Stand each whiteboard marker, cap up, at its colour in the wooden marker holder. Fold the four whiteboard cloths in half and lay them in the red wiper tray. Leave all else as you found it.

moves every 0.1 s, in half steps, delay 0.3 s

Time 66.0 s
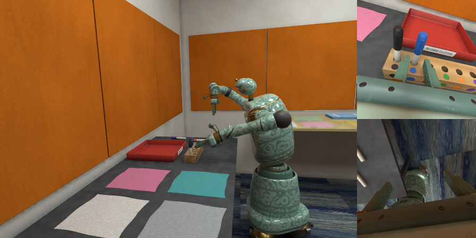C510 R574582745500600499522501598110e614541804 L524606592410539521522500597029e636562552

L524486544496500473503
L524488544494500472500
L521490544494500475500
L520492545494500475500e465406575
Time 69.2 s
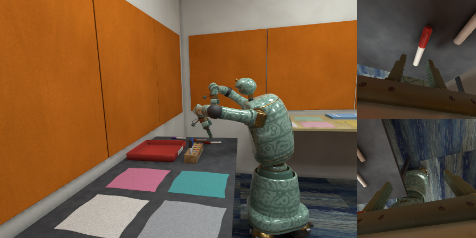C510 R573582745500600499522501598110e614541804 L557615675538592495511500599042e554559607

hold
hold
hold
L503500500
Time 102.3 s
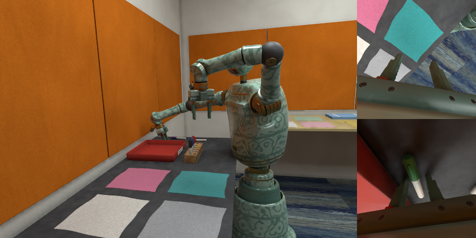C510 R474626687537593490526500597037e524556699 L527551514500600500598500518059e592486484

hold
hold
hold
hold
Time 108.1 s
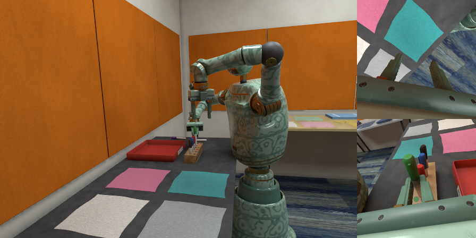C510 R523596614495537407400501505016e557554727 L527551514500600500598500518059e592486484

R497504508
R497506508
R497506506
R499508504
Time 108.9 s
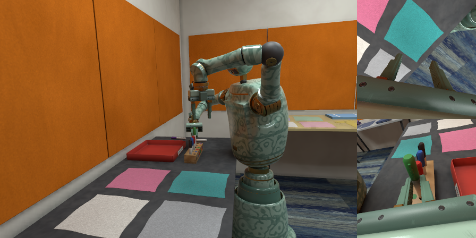C510 R522598616495537407400500505016e558554728 L527551514500600500598500518059e592486484

R500506500
R501506501
R501508501
R500508500
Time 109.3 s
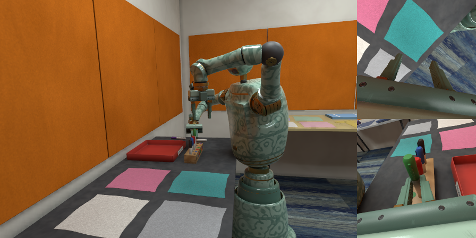C510 R522600616495537407400500505016e557554727 L527551514500600500598499518059e592486484

R500510500
R500510500
R503510500
R503510500
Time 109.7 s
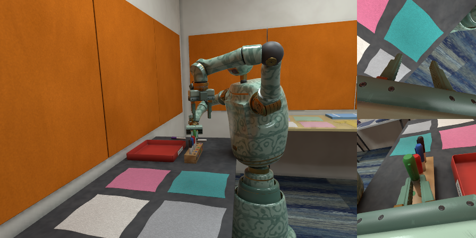C510 R522602616495537407400500505016e557555727 L527551514500600500598500518059e592486484

R500510500
R500510500
R500510500
R500510500
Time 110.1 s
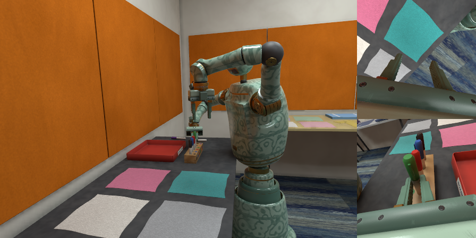C510 R523604616495537407400500505016e557556727 L527551514500600500598500518059e592486484

R501510501
R501510501
R501508499
R501508499
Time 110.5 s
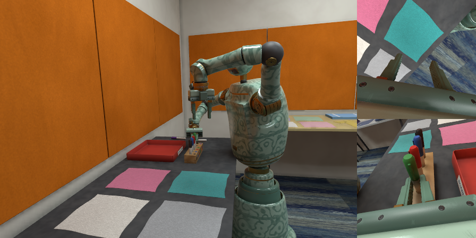C510 R522607616495537407400500505016e557558726 L527551514500600500598500518059e592486484

R501508501
R501508501
R501500501
hold
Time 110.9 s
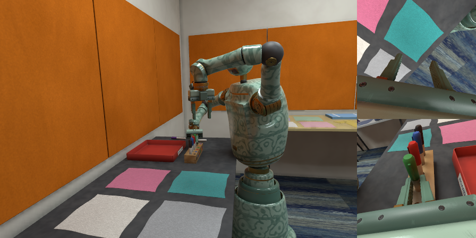C510 R522609616495537407400500505016e557559726 L527551514500600500598500518059e592486484

R500500500
hold
hold
hold
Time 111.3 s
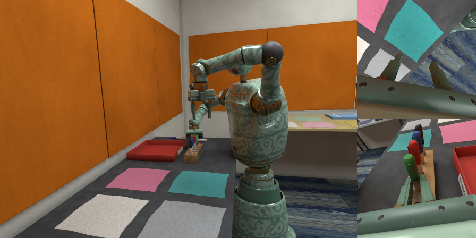C510 R522609616495537407400500505016e557559726 L527551514500600500598499518059e592486484

R500500500500500500516
hold
hold
hold
hold
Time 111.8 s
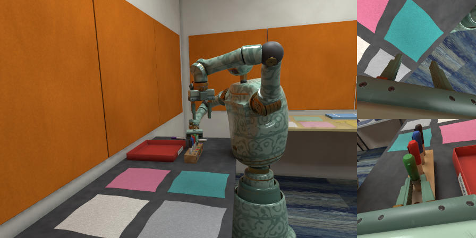C510 R522609616495537407400500505032e557559726 L527551514500600500598500518059e592486484

hold
hold
hold
hold
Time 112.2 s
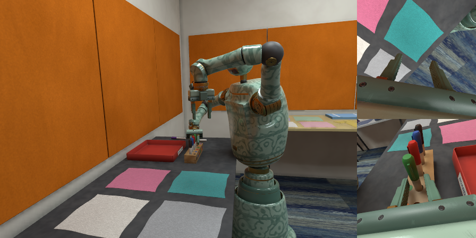C510 R522609616495537407400500505032e557559726 L527551514500600500598500518059e592486484

hold
R503496506
R501492513503500500500
R501486521504500501500
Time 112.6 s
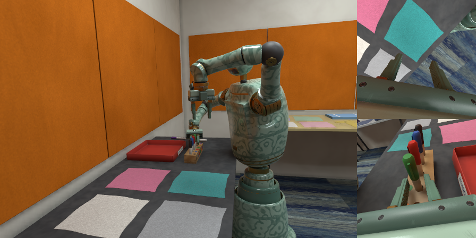C510 R522609616495537407400500505032e557559726 L527551514500600500598500518059e592486484

R503482531506500500503
R502480547510504499500
R497480559514506497500
R492484559520510494500
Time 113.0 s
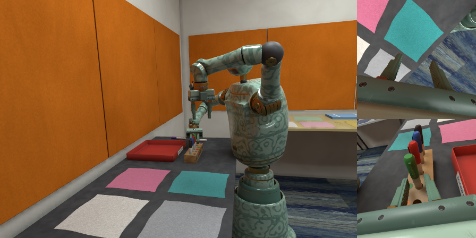C510 R522607619495539408400500505032e558556727 L527551514500600500598500518059e592486484

R486492554524512493503
R483496548524514493500
R482498541524516493500
R483498537524518493500
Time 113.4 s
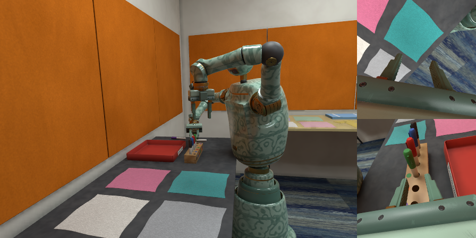C510 R522603631492549413401502511035e566546731 L527551514500600500598500518059e592486484

R482498535524518493500
R483498534523518494500
R485500533521520493503
R487500533523520491500
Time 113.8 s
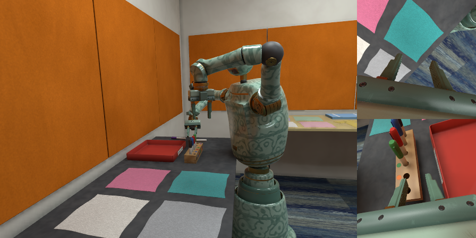C510 R518603640485565425403504523038e570541733 L527551514500600500598500518059e592486484

R487500533523518491500
R489500531521518493500
R492500531521520493500
R494500534521520493500
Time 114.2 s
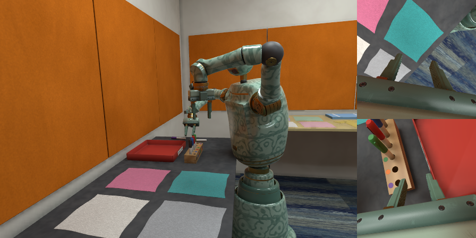C510 R514603648479577440407504537041e572539733 L527551514500600500598500518059e592486484

R499500535521520493500
R504500535520520491500
R507502535520522489500
R507504535520522489500
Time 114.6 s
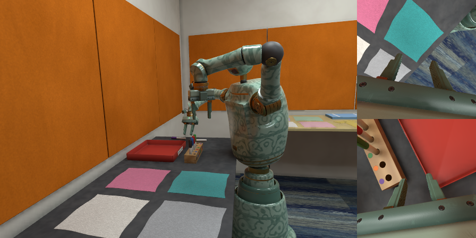C510 R512603655476587457414502551041e571539733 L527551514500600500598500518059e592486484

R510504535517522489500
R511502534514522486500
R511502531514522486500
R510504530513522484500
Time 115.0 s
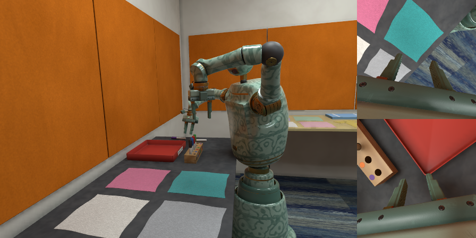C510 R513603663478594475423499564041e570539733 L527551514500600500598500518059e592486484

R510504530511522486500
R511504531511522486500
R513504530510522484500
R511504528508522483500
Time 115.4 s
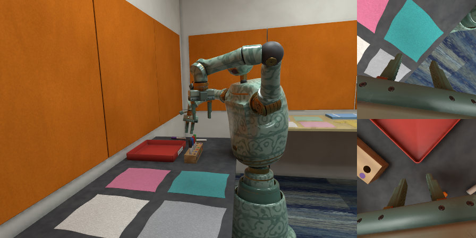C510 R516604670485598488435500576041e569539733 L527551514500600500598500518059e592486484

R511504528508522483500
R513504527508522483500
R513506527507524484500
R513506527507524484500
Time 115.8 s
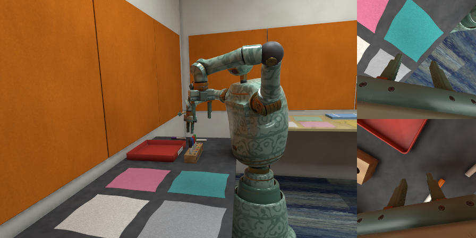C510 R518605677496600497450501586041e568540732 L527551514500600500598500518059e592486484

R514506528507524484500
R514506528506524486500
R514506528504524487500
R517508528503524486500
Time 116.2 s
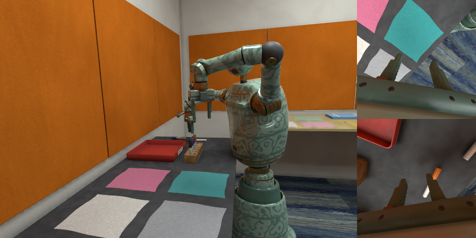C510 R520607683508600502466501594041e567541732 L527551514500600500598500518059e592486484

R520512528503524486500
R523516525503524486500
R526520523501524484500
R528522520500524486500
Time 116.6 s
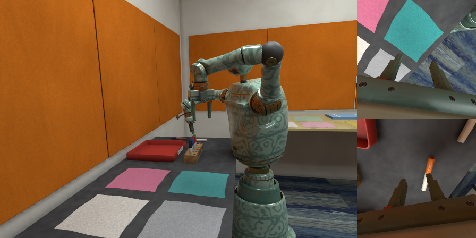C510 R524608689520598502484501599041e569540732 L527551514500600500598500518059e592486484

R527522518500524489500
R525520517500520489500
R518514513500514492500
R511508508500510494500
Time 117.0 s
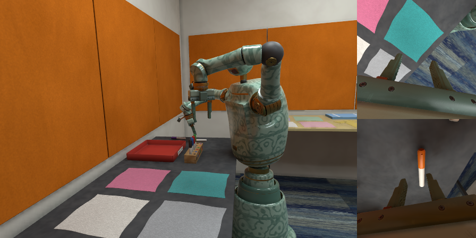C510 R529613694531595499503500600041e570539733 L527551514500600500598500518059e592486484

R507506504499506496500
R504502501499502499500
hold
hold
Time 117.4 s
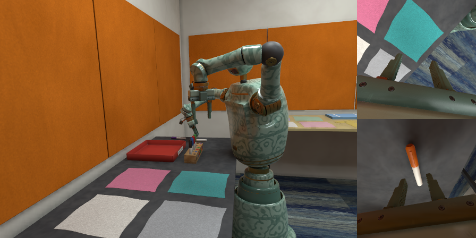C510 R533616697537593494516500599041e572538733 L527551514500600500598500518059e592486484

hold
R501514499500500500497
R501528499500500500495
R501530499
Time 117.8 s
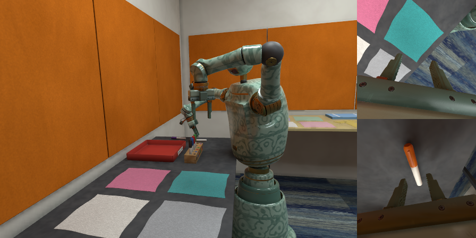C510 R533617698537593493517500599041e572538733 L527551514500600500598500518059e592486484

R503528500
R503516500
R500504500
hold
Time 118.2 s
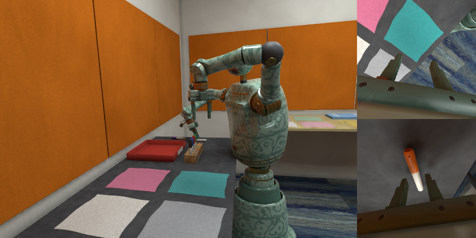C510 R534622697537592493517500599036e570540733 L527551514500600500598500518059e592486484

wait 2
R500502500
R500506500
R503508500
R503508500
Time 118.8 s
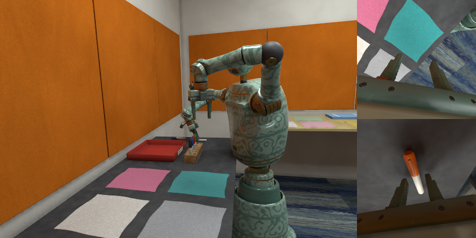C510 R534624697537593493517500599036e570541733 L527551514500600500598500518059e592486484

R500506500
R500506500
R500504500
R500504500
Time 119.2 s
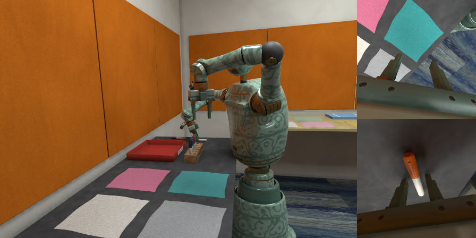C510 R534625697537593493517500599036e570541733 L527551514500600500598500518059e592486484

R500504500
R500504500
R501506499
R500500500
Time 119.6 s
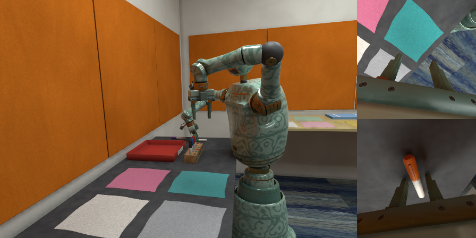C510 R534627697537593493517500599036e569542732 L527551514500600500598500518059e592486484

hold
hold
hold
hold
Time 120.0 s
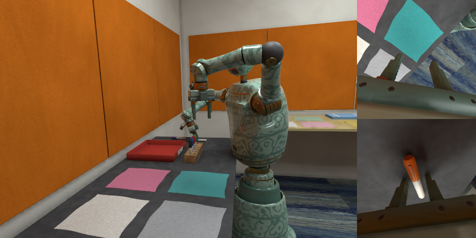C510 R533627697537593493517501599036e569542732 L527551514500600500598500518059e592486484

hold
R503498500500500500494
R503496500500500500464
hold
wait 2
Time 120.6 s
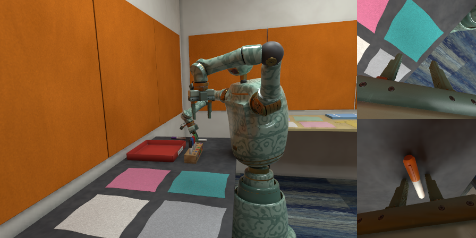C510 R534627697537593493517500599033e569542732 L527551514500600500598500518059e592486484

hold
R500500500
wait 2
R499494499
R496486499500498503500
R493476499501496504500
R489466497501494507500
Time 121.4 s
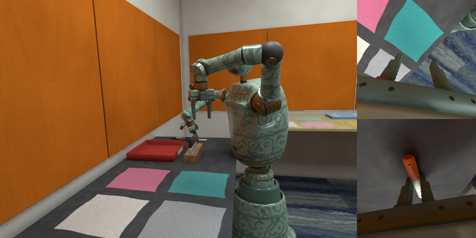C510 R534627697537593493517500599016e569542732 L527551514500600500598500518059e592486484

R483452494501492510500
R477446489501488513500
R476452484501484516500
R474462480501480518500
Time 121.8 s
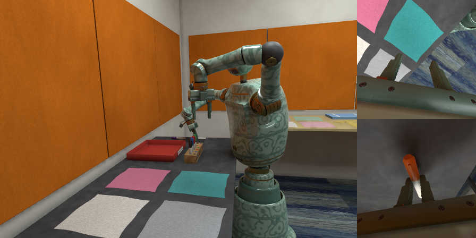C510 R532622697534594495514500599016e570540733 L527551514500600500598500518059e592486484

R476472476501478518500
R477476475499476518500
R477478475497476517500
R477480475496478518500
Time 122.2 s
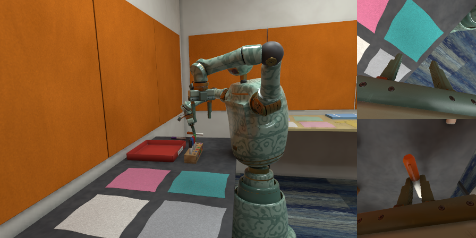C510 R527611694523597500502500600016e572537733 L527551514500600500598500518059e592486484

R479482473494478517500
R482484473494478517500
R482486473494476517500
R483486472494476517500
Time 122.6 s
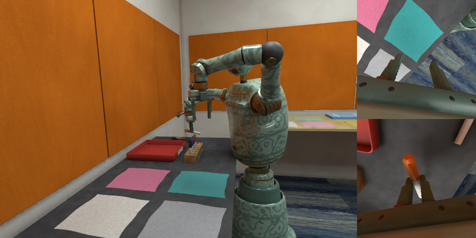C510 R521606688509600501484500599016e571537733 L527551514500600500598500518059e592486484

R483486469493476516500
R482488470493478516500
R484490470492478517500
R486490469492476517500
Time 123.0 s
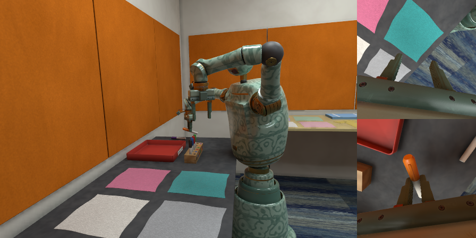C510 R517603682496600498466501594016e571537733 L527551514500600500598500518059e592486484

R486490469492476517500
R487492468490478516500
R487492468490478516500
R490492467490478516500
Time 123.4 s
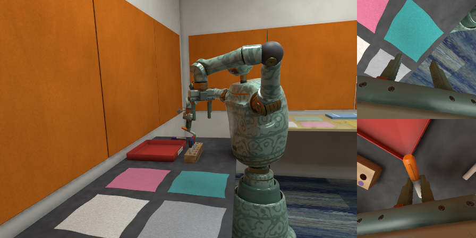C510 R513601675485598490450501586016e571537733 L527551514500600500598500518059e592486484

R493494467489478514500
R493496467487478513500
R497496469486478514500
R501496467484476513500
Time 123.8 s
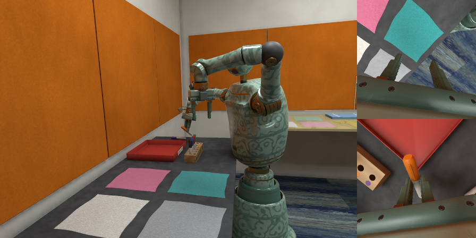C510 R511599668476595480435500576016e571537733 L527551514500600500598500518059e592486484

R506496469486476511500
R507496470486478511500
R508496469484478510500
R510496470483478509500
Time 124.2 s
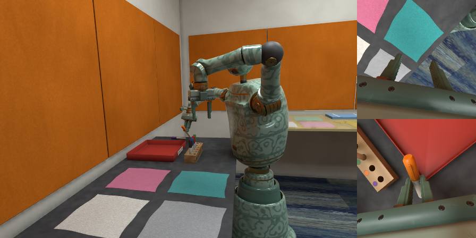C510 R510599661471589466423500564016e573536733 L527551514500600500598500518059e592486484

R511496472483478509500
R514494469483478509500
R515494467482478507500
R517496469482480507500
